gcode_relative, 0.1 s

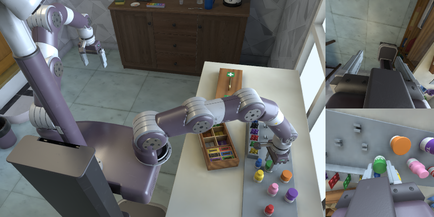R 274 -651 58, 0 1 -100, -94 -35 -1, 38. L 493 244 338, 0 0 -100, 0 -100 0, 94. Base. Camera -395 -399 1045, 66 23 -72, 26 -96 -7

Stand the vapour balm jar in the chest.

T1 G91 G1 X0.0 Y0.0 Z0.0 A0.0 B0.0 C0.0 S27.7
